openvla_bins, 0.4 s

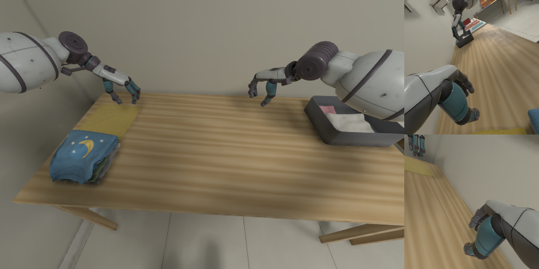R 250 -162 675, -4 57 82, -50 -72 48, 44, tips 21 26 153, 30 90 154, 6 91 154. L -355 -161 712, 1 66 75, -99 10 -8, 44, tips 21 -26 153, 30 -90 154, 6 -91 154. Base. Head 0 49. Camera 1395, 0 -66 -75

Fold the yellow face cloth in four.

128 128 128 128 128 128 95 128 128 128 128 128 128 128 128 128 128 128 128 128 128 128 96 128 128 128 128 128 128 128 128 128 128 142 128 128 128
